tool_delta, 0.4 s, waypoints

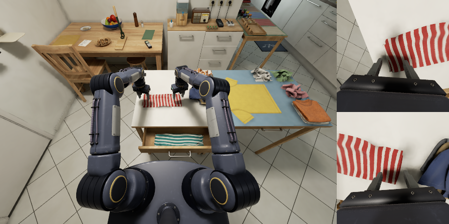R 75 701 608, -3 100 -1, 93 3 35, 59. L -181 702 599, 3 100 -1, 95 -3 -30, 60. Base. Head 0 56. Camera 1572, 0 83 56, 100 0 0

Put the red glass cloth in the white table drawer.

R495506511502501536500 L498495511498500462497 B500500500
